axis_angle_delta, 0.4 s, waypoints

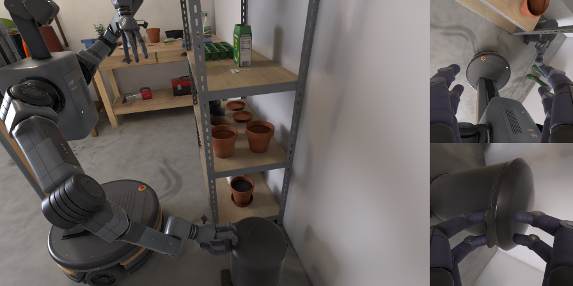R 658 -382 358, 84 -9 -53, 53 -6 85, 39, tips 22 -29 156, 22 29 156, -22 29 156, -22 -29 156. L 340 219 1039, 5 -25 -97, 40 -88 25, 151, tips 22 88 176, 22 -88 176, -22 -88 176, -22 88 176. Camera 547 -934 1249, 10 83 -55, 98 -16 -6

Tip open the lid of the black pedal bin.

right position: 1.8 -0.3 6.8; rotation: 0.01 0.67 -0.74 1.2; gripper: 4.0; thumb: 0.0 0.0 0.0; index: 0.0 0.0 0.0; middle: 0.0 0.0 0.0; ring: 0.0 0.0 0.0
left position: -0.1 0.0 0.0
